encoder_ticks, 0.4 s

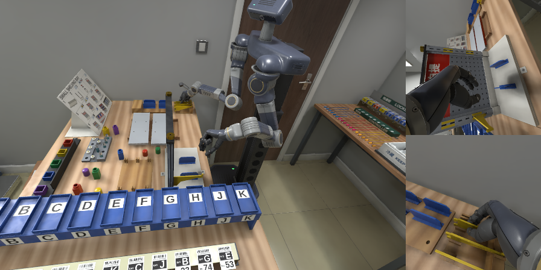R joints -75 36 114 101 -49 -45 61, 434 -342 849, 41 2 -91, 5 -100 0, 2, tips 15 35 124, 24 52 126, 6 51 125, -10 40 66, -21 39 59. L joints -45 -27 98 121 74 -87 -98, 337 388 1007, 54 29 -79, -50 86 -3, 18, tips 15 -30 124, 24 -63 126, 6 -63 125, -9 -40 65, -21 -39 60. Torso joints 655. Base. Camera 475 1042 1610, -14 -78 -61, -99 10 10
1200,2460,3344,3202,1491,1536,2740,2,15,35,124,24,52,126,6,51,125,-10,40,66,-21,39,59,1537,1739,3168,3426,2890,1054,935,18,15,-30,124,24,-63,126,6,-63,125,-9,-40,65,-21,-39,60,655,0,0,2048

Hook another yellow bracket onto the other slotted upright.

1194,2467,3347,3203,1481,1538,2746,0,18,60,114,20,39,119,4,39,118,-10,40,64,-21,39,57,1537,1739,3168,3426,2890,1054,935,18,15,-30,124,24,-63,126,6,-63,125,-9,-40,65,-21,-38,60,655,0,0,2048
